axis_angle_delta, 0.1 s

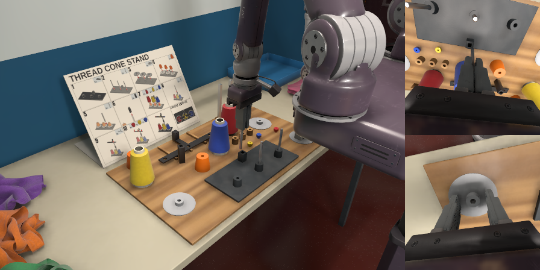R 304 -219 28, -1 0 -100, -1 100 0, 46. L 359 55 152, 0 0 -100, 0 100 0, 6. Base. Camera -178 746 656, 61 -59 -53, -70 -71 0

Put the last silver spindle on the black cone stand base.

right position: 0.0 0.0 0.0
left position: -3.1 4.1 -0.4; rotation: 0.83 0.54 0.08 0.4; gripper: 0.0
base: 0.0 0.0 0.0
